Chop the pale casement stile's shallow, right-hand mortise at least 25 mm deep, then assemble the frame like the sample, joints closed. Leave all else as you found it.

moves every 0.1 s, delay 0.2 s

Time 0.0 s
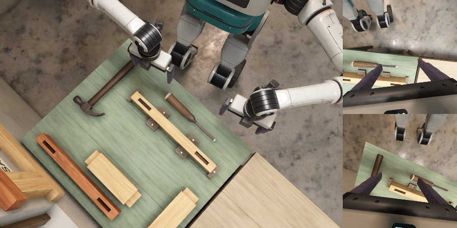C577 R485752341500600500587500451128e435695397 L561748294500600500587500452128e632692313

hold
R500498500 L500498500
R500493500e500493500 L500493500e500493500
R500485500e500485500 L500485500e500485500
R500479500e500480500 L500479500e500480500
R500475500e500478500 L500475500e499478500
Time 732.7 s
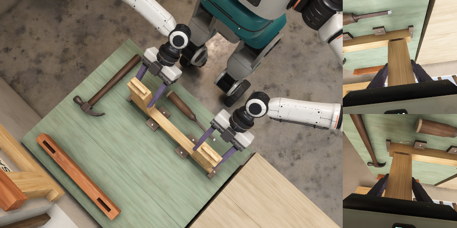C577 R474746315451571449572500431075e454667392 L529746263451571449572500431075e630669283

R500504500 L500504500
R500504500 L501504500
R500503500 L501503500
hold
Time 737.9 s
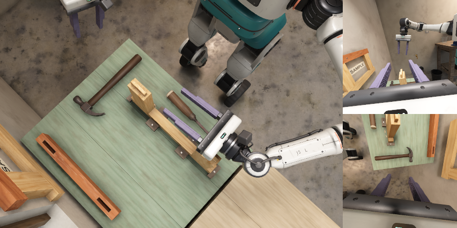C577 R437705359479597488418475449064e441650441 L502689298422504563563504578064e624673281

R500500500
L500500500
hold
B506500506
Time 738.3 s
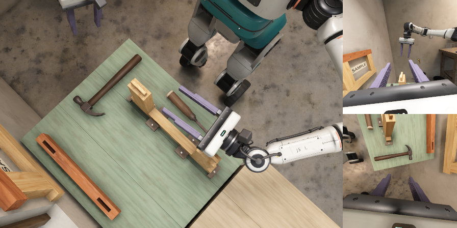C577 R435705360479597488415476454064e441650442 L501688299420500560560499580064e625674281

B519500519
B534501534
R498502496 L499502496 B546502545
B553503553
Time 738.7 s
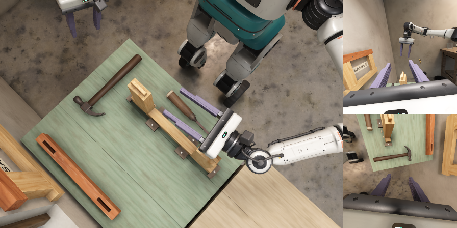C577 R435704355479597487416475452064e438650436 L502687295419500558558500581064e626674280

B556503557
B555503556
R501500500 B549502549
B539501539
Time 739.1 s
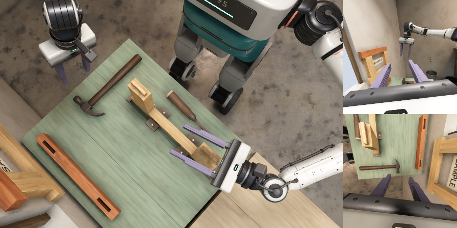C577 R430705316481597485425476439064e421650398 L506688268411500545545500589064e631674274

B526501526
B511501511
R500499503 L499499502
L499499503e499496499
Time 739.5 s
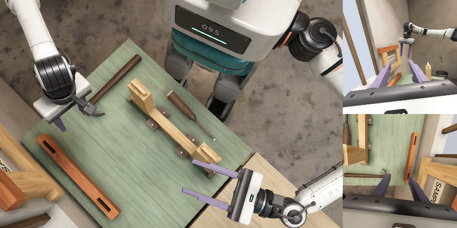C577 R430705286483597483433476430064e411650366 L511688247406500533533499594064e635674269

R499499501
hold
hold
R500500500
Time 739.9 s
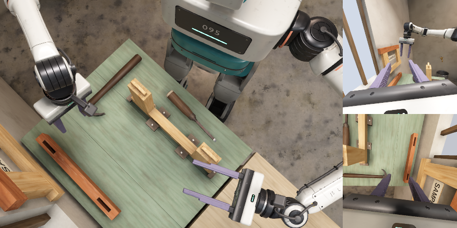C577 R430705286483597482433476430064e411650366 L511688248406500533533500594064e635673268

hold
hold
R497507495
R493515490
R488527483
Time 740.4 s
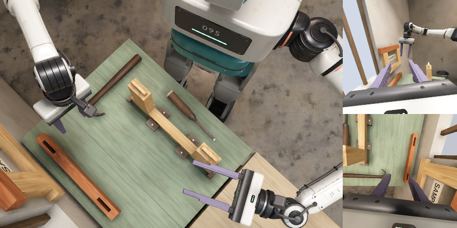C577 R430705286483597482433476430064e411650365 L511688248406500533533500594064e635673268

R484536476
R481542472
R480544470
R480545470
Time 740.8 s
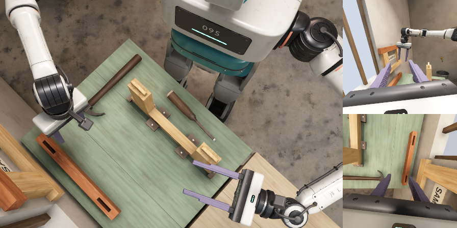C577 R425716279483597483433476430064e411654361 L511688248406500533533500594064e635673268

R481546471
R482548475
R484549479e510520479
R487549484e510521482 Le499502500
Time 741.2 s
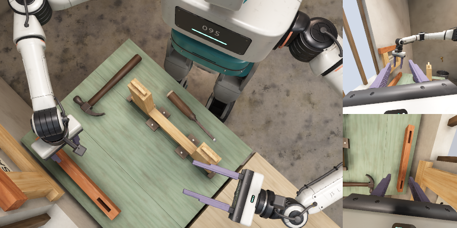C577 R416739264484597483433477430064e415666348 L511688248406500533533500594064e635673268

R491547488
R494537493
R495525496
R498511497
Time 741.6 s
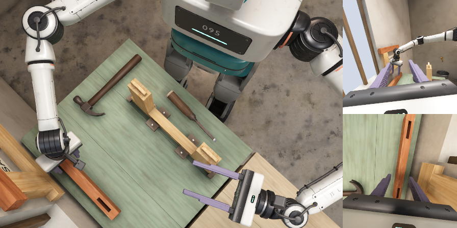C577 R411757258484597483433477430064e419674343 L511688248406500533533500594064e635673268

hold
R500500500500501500500
hold
R500500500
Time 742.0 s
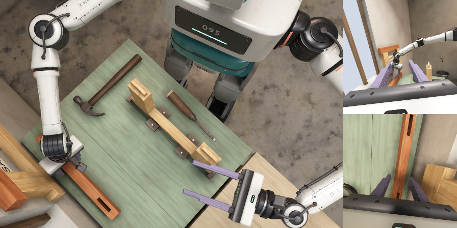C577 R410764257483597482433476430064e420677341 L511688248406500533533500594064e635674268

R500500500 Le500495500
R499505499
R497512498
R496519497
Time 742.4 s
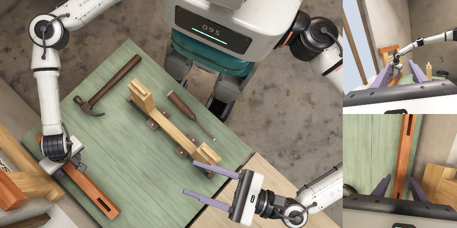C577 R410764257483597483432476430064e421677340 L511688248406500533533500594064e635672268

R495522496
R496525496
R496525495
R496522496
